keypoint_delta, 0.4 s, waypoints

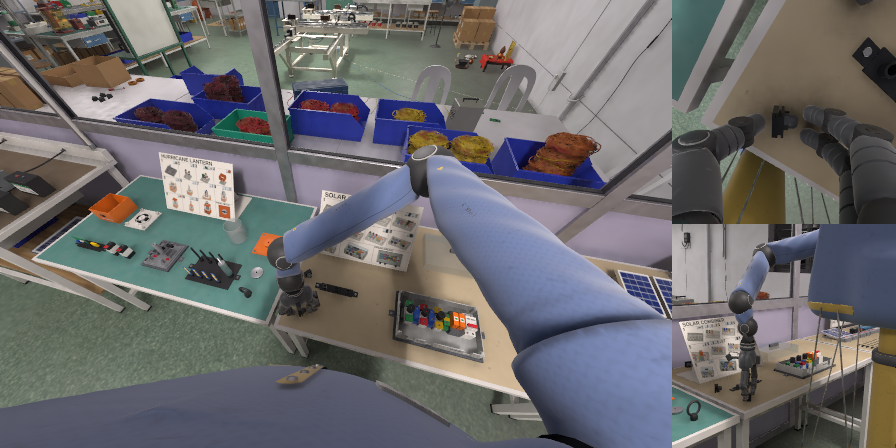R -136 872 302, 0 100 0, 94 0 33, 42, tips 0 -33 176, 15 32 178, -15 31 178. Base. Camera 906, 0 77 64, 100 0 0

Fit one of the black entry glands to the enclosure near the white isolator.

R500508500508500502493500497t500503500i500498501m500497500 B500500500
